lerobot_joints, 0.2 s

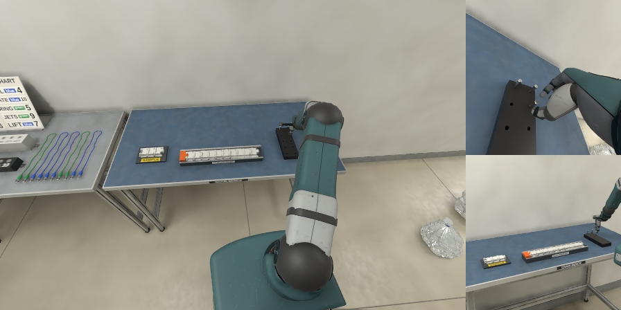R joints 27 65 73 -2 6, 717 -315 933, 14 -1 -99, 84 -52 12, 15, tips 15 26 125, 16 69 125, 6 44 74. Torso joints 768. Base. Camera 13 159 1713, 60 -12 -79, -19 -98 0
{"j1.pos": 27.0, "j2.pos": 64.8, "j3.pos": 73.0, "j4.pos": -2.1, "j5.pos": 5.7, "grip.pos": 16, "thumb_x.pos": 15.2, "thumb_y.pos": 25.8, "thumb_z.pos": 124.7, "index_x.pos": 15.5, "index_y.pos": 68.9, "index_z.pos": 125.3, "middle_x.pos": 6.3, "middle_y.pos": 43.6, "middle_z.pos": 74.4, "t1.pos": 768.1, "forward.pos": 0.0, "left.pos": 0.0, "turn_left.pos": 0.0}

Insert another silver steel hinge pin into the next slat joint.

{"j1.pos": 26.8, "j2.pos": 66.4, "j3.pos": 71.8, "j4.pos": -2.5, "j5.pos": 5.9, "grip.pos": 9, "thumb_x.pos": 15.1, "thumb_y.pos": 31.1, "thumb_z.pos": 124.7, "index_x.pos": 15.0, "index_y.pos": 65.0, "index_z.pos": 125.3, "middle_x.pos": 6.2, "middle_y.pos": 43.0, "middle_z.pos": 73.8, "t1.pos": 768.1, "forward.pos": 0.0, "left.pos": 0.0, "turn_left.pos": 0.0}
